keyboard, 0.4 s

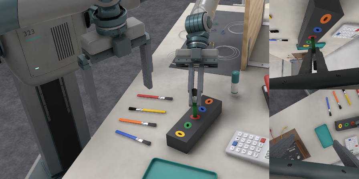R -84 505 681, 0 100 0, 85 0 52, 128. L 104 708 881, -16 59 -79, 98 0 -19, 11. Camera 1615, -6 59 81, 99 11 0

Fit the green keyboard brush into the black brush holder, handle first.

L> d3 r28 s6 q3 x11
